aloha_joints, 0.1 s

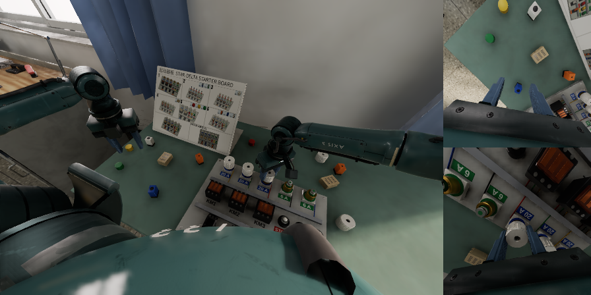R joints 87 7 -109 79 -90 69 -155, 465 20 62, 2 2 -100, -75 67 0, 39. L joints 119 102 -118 121 85 -92 -119, 302 448 171, 2 -1 -100, 65 -76 2, 52. Torso joints 421. Base. Head 25 47. Camera 101 34 549, 62 29 -73, 42 -91 0
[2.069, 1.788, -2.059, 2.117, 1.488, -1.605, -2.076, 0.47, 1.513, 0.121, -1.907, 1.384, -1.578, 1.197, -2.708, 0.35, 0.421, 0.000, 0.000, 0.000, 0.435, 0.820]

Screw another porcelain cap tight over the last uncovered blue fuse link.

[2.070, 1.786, -2.058, 2.115, 1.490, -1.607, -2.077, 0.47, 1.509, 0.102, -1.909, 1.354, -1.559, 1.223, -2.230, 0.01, 0.421, 0.000, 0.000, 0.000, 0.435, 0.820]
